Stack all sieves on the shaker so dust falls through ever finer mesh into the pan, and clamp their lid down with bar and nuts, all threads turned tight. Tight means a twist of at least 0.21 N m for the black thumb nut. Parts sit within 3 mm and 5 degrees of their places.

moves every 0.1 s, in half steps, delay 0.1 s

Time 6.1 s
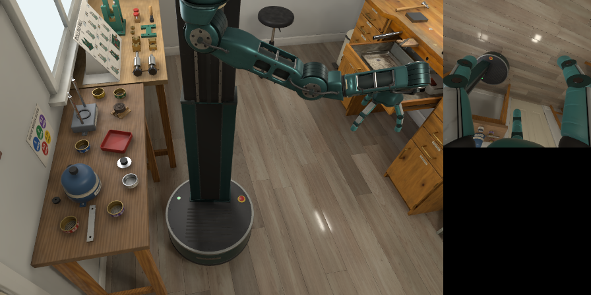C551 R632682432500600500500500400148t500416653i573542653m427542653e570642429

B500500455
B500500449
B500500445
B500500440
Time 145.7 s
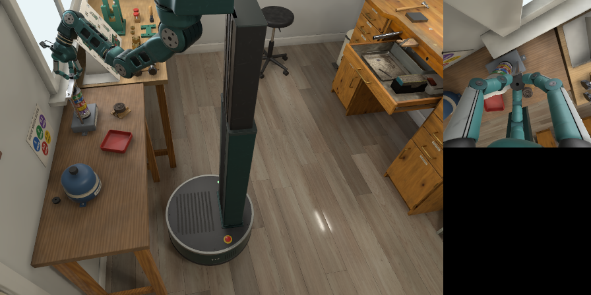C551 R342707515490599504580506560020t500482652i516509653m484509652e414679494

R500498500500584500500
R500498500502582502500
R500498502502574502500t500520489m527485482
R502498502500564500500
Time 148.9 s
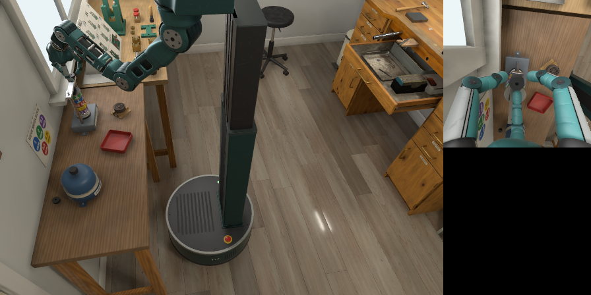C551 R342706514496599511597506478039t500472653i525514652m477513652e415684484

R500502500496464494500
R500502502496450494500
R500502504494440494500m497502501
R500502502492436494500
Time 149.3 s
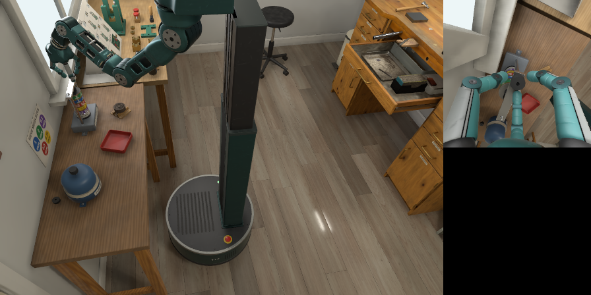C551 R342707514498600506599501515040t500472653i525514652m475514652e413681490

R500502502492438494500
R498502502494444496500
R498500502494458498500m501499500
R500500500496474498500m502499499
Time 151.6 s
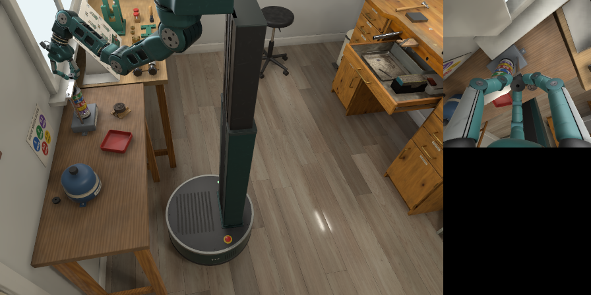C551 R342707515500600500582500557021t500482652i517510652m483510652e410674496

R502500498500534500500t500524488i474484482m527484481
R502498498500548500500m527484481
R502498498500558500500t500522488i473484482m527484481
R502500498500564500500i473484482m527484481
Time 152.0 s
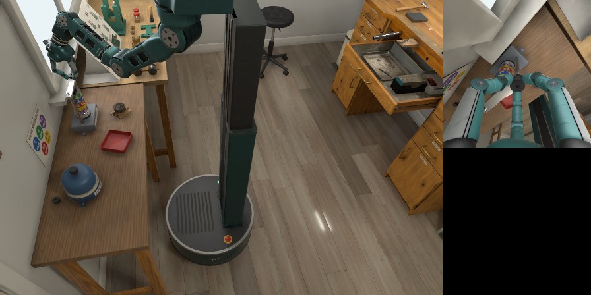C551 R342707515500600500593500538020t500483652i517510652m483510652e412676494

R500500498502562502500
R498500500502556500500
R500500502500544500500t500523487m524485483
R502500502500528500500
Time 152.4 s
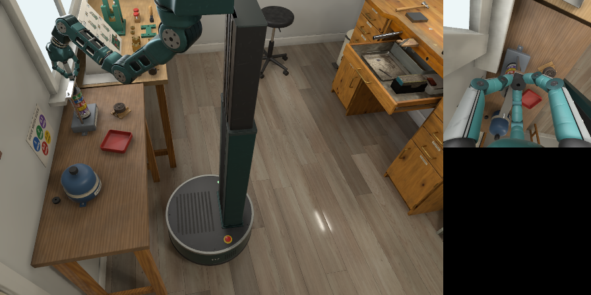C551 R341707514500600500600500491019t500484652i518511652m486508651e413680489

R504500502500514500500
hold
Rt500521488i471482480
hold
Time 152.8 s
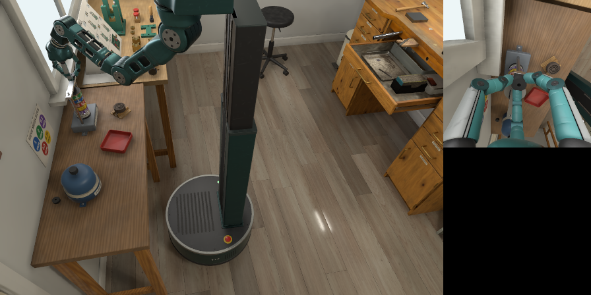C551 R341707514500600500599500484020t500484652i519511652m485508651e413680489

Rt500516492i477486487m519489489
Rt500506498i492495497m507496497
Rt500499500i500500501m499500500
Rt500499500i501500500
Rt500499499i501501499m499501499
Rt500499499i502501499m498501499
Rt500494499i505503499m495503500
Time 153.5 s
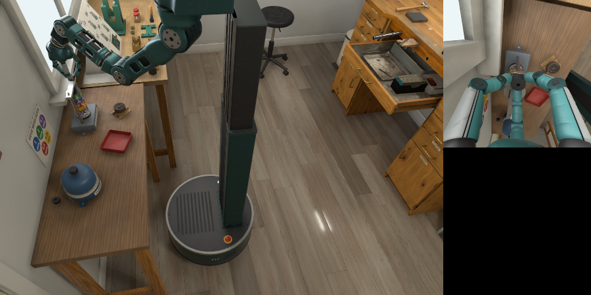C551 R342707514500600500598500483025t500480653i520512653m484509651e413680489

Rt500491499i505503500m492505501
Rt500491500i503502500m494504501
Rt500496500m496502501
Rt500500501
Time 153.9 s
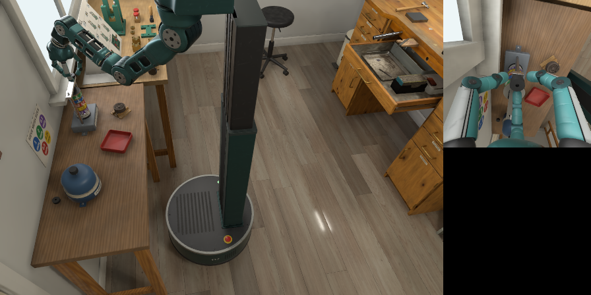C551 R342707515500600500598500482040t500471652i525514652m476514652e413680489

hold
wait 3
R500490500
R502480500
R506474502
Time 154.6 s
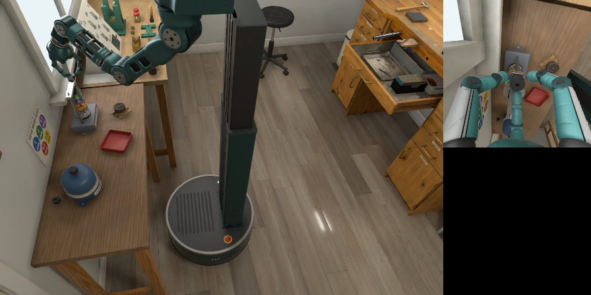C551 R342706515500600500598500482040t500472653i525514652m476514652e413680489

R510476501
R516484503
R518494503
R512500501
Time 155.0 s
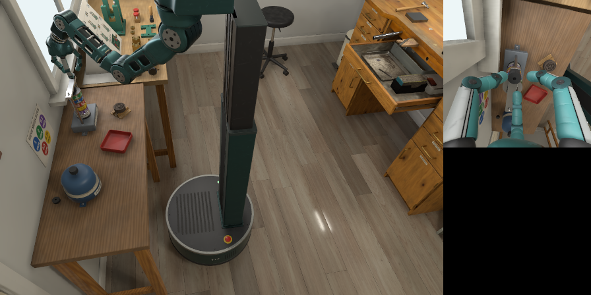C551 R344702515500600500598500482040t500472653i525514652m476514652e412680490

R504500500
hold
hold
Rt500503500i499500501m500500501
Rt500517501i494497502m505497502
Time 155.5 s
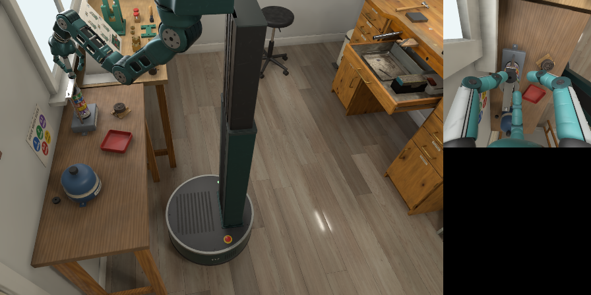C551 R345702515500600500598500482040t500472653i525514652m476514652e413680490

Rt500538497i499499508m501499508
Rt500554486i492496508m508496508
Rt500546482i493496506m507496506
hold
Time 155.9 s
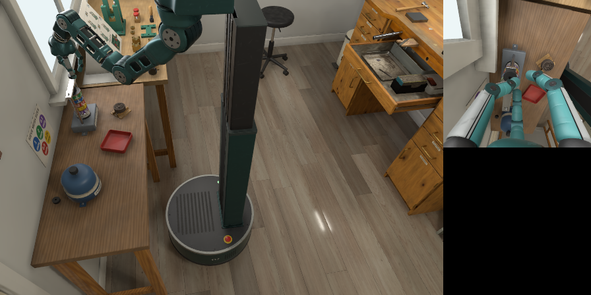C551 R345702515500600500598500482024t500507651i524514660m477513660e413680490

hold
Rt500504497
hold
R500496492500498500500
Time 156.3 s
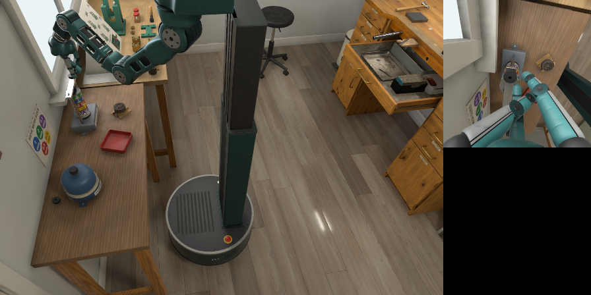C551 R345702515500600500598500482031t500534636i516509662m484509662e413680490

R499492478500494502500
R492488454500486506500
R482486431502480508500
R475492415503476510500
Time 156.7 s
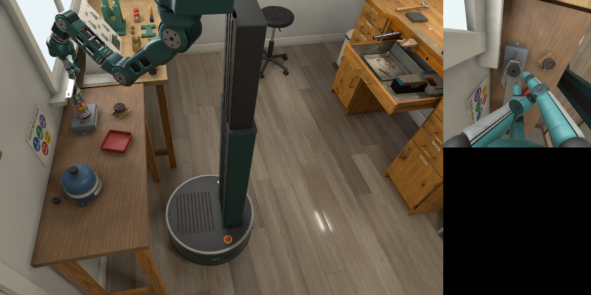C551 R344700508497600500599503490031t500535635i516509662m484509662e413682486

R469504406501474510500
R471516403501474510500
R479528403503472512500
R491540406503472514500
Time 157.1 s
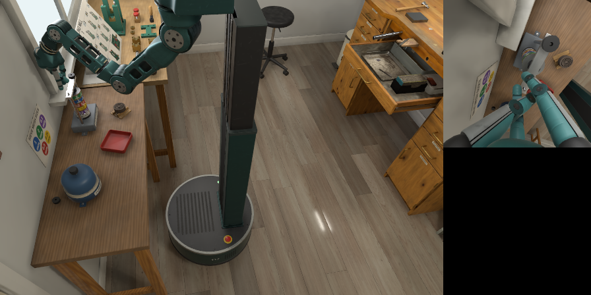C551 R338700491490600500599510507031t500535635i516509662m484509662e413684478

R503550412503472514500
R512558421503472512500
R518566433505474512500
R519558449505480510500
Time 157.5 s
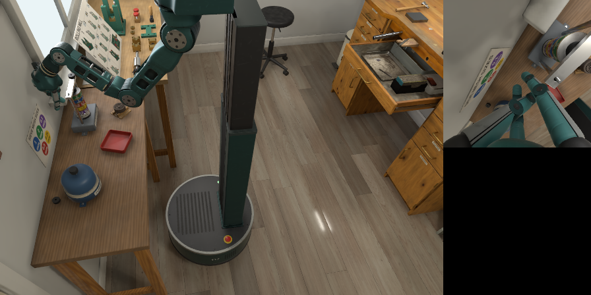C551 R338713469480598500593519530031t500535635i516509662m484509662e425695468

R516542463502484506500
R509524479500490504500
hold
R500502500
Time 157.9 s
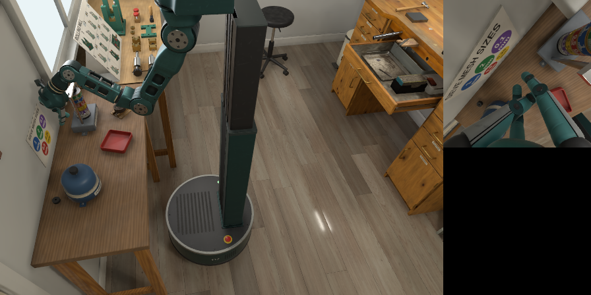C551 R341720462476597500589522540031t500535635i516509662m484509662e430698466

hold
R500500500
R500504500
R500518500e500518500
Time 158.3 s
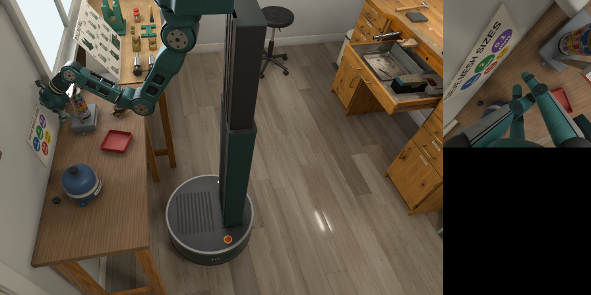C551 R341721462475597500589523540031t500535635i516509662m484509662e430698466

R500534500e500536500
R500546500e502544500
R500550500e504542500
R500546500e502542500
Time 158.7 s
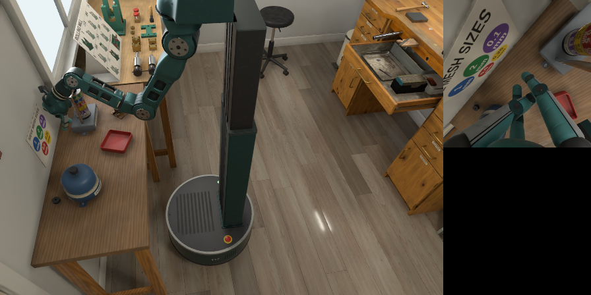C551 R341731462475597499589523540031t500535635i516509662m484509662e431707466

R500536500e498540500
R500522500e494534500
hold
hold
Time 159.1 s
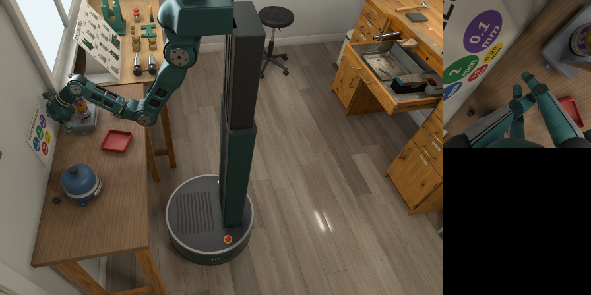C551 R341736462475597500589523540031t500535635i516509662m484509662e430714466

hold
hold
hold
R502502494502494500500
R503502486504488502500
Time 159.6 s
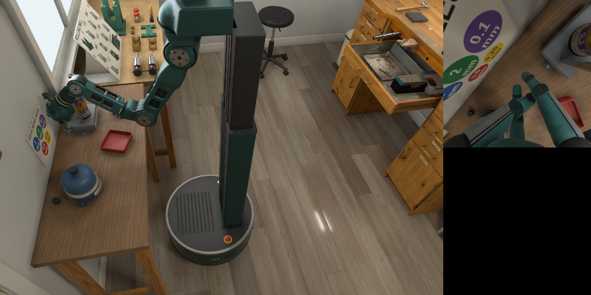C551 R341736462475597500589523540031t500535635i516509662m484509662e430713466

R509500475508480504500
R510500465510472503500
R512500461512466503500
R512500461512464503500
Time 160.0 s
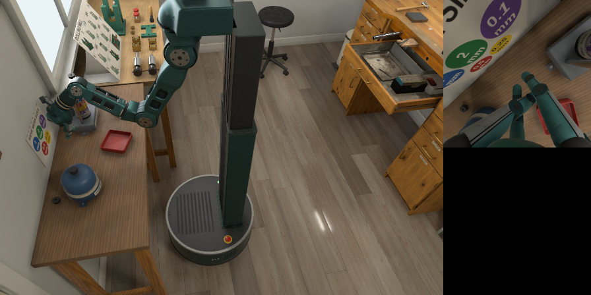C551 R343736456473596501580521556031t500535635i516509662m484509662e432714464

R512500459512464503500
R512502459512464501500
R514502459512464501500
R512500459514466503500
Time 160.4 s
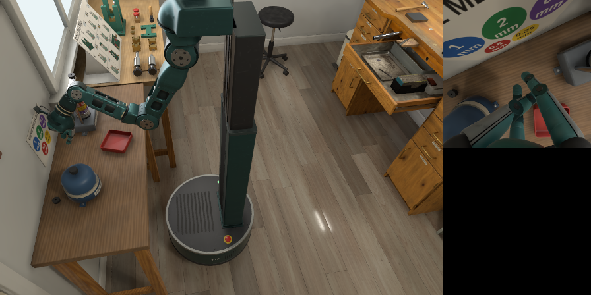C551 R345736449471596503563517576031t500535635i516509662m484509662e432714462

R510500459514466503500
R510502459514466501500
R508502460514464499500
R506500460514466499500
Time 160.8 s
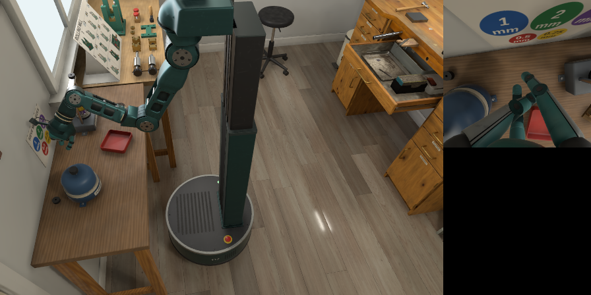C551 R348736440467594505541509591031t500535635i516509662m484509662e432714459

R504500458514466501500
R504502456514466501500
R502502458514466499500
R498502458516466499500
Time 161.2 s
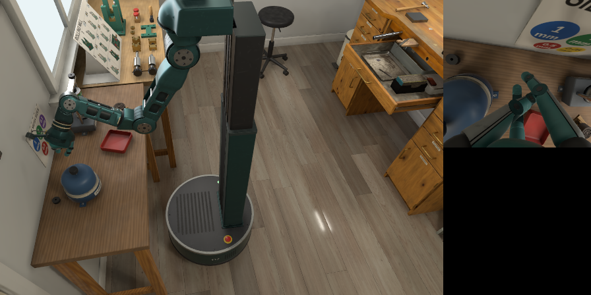C551 R349737431465593507516498599031t500535635i516509662m484509662e429712455

R496502456516466499500
R494502456516466499500
R492502454516466499500
R492504454516466499500
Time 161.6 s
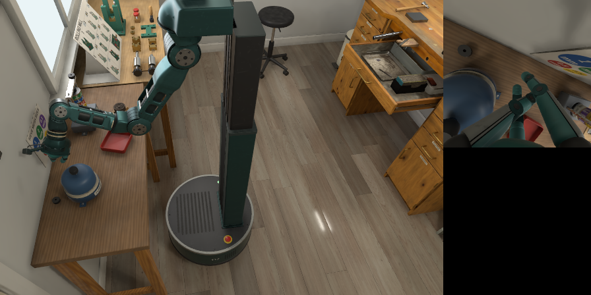C551 R348737421463593509490486598031t500535635i516509662m484509662e425709450

R490504454516466499500
R490504454516466497500
R491506452518466497500
R493510452518468499500
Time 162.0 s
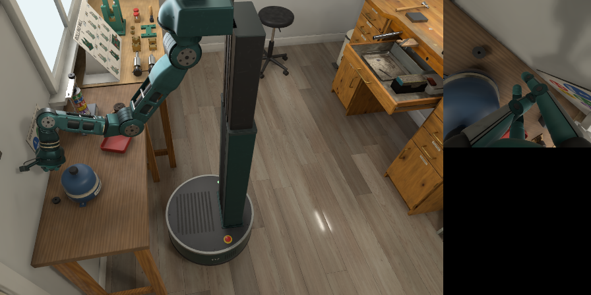C551 R345738410462592512462473588031t500535635i516509662m484509662e418701441

R495516452516468499500
R497520450518466497500
R497522450518468497500
R499524452516470497500
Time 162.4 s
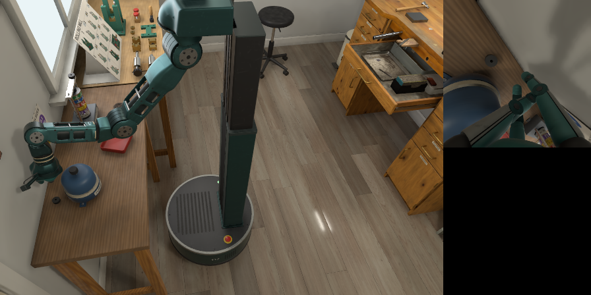C551 R344742399460590514441462571031t500535635i516509662m484509662e414694433

R502524462512474499500
R502518472508482500500
R501510484506490500500
R502504494
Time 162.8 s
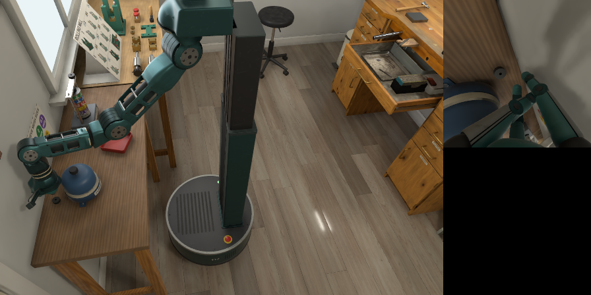C551 R345746392458589515430457558031t500535635i516509662m484509662e413690428

R500502498500498500500
hold
hold
hold
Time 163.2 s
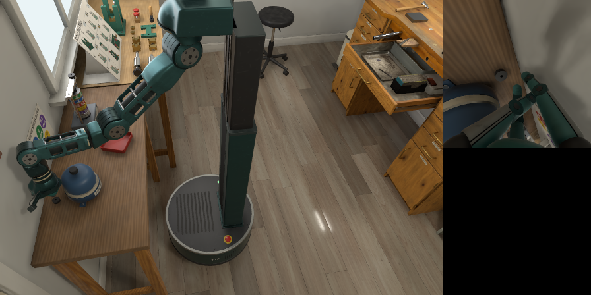C551 R345747391458589516429457556031t500535635i516509662m484509662e412688427

hold
R502514502
R502528504
R502534504
R500534502
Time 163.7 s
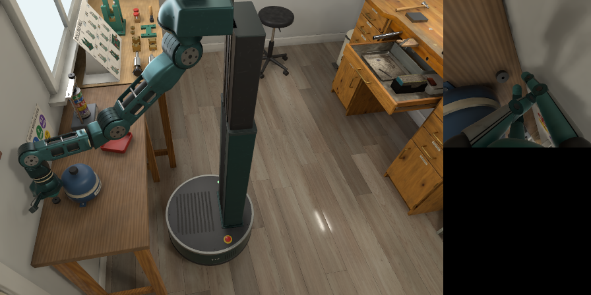C551 R345750391458589516429457556031t500535635i516509662m484509662e413689427

R500530500
R500524500
R500516500
R500510500
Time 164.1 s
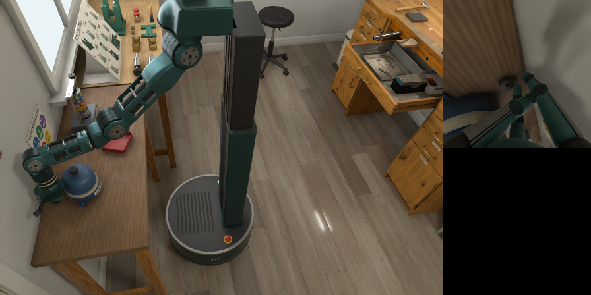C551 R345757392458589516429457556031t500535635i516509662m484509662e412688427

R502504496
R508504492
R511504487
R515504483m501499500
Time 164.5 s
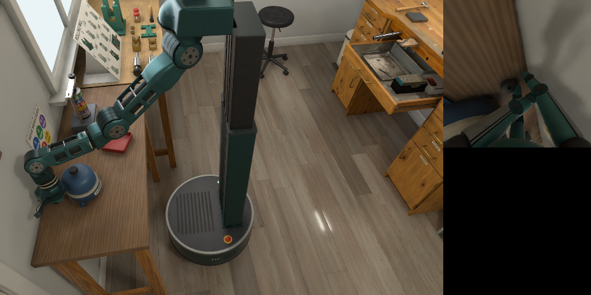C551 R346758390458589516429457556032t500535635i516509662m483510662e413688426

R521504477m502499500
R526504471
R530504466m504498499
R530504466m503498499
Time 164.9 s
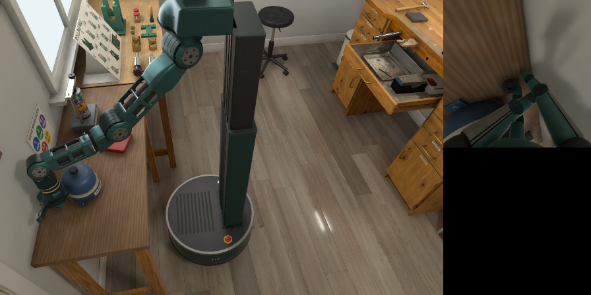C551 R350758385458589516429456556033t500535635i516509662m482510662e416690423

R528504466
R528504466m503498499
R528504466
R528502468
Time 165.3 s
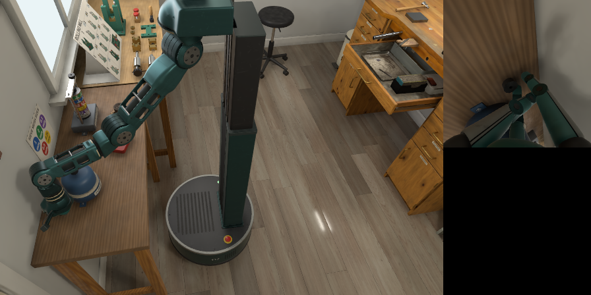C551 R355758379458589516429456556032t500535635i516509662m484510662e418690421

R521498477
R511492487m503498499
R504478496m501500500
R500470500m499501500
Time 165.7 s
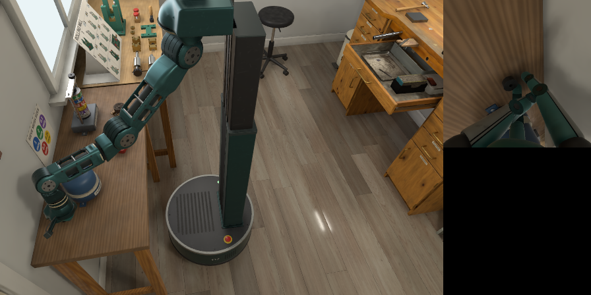C551 R360756374458589516429457556029t500535635i516509662m487508661e421691418

R500476500
R500486500
R500494500
hold
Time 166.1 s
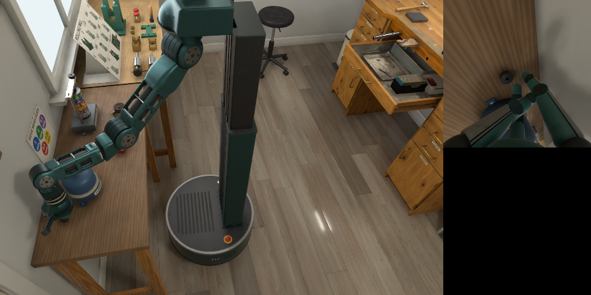C551 R360752374458589516429457556030t500535635i516509662m486508661e421691419

hold
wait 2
R500498500
hold
hold
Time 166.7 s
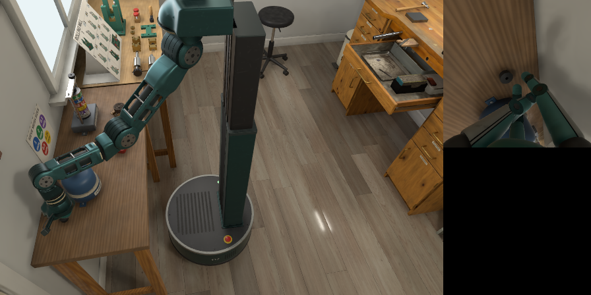C551 R360752374458589516429457556030t500535635i516509662m485509661e421691419

hold
R502486502
R504468502
R508446502
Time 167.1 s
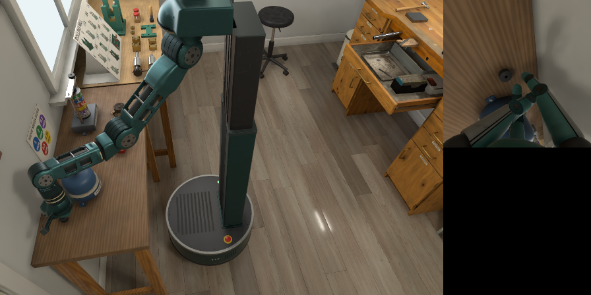C551 R360749374458589516429457556030t500535635i516509662m485509661e421691419

R510428501
R512420503
R512424503
R510440501
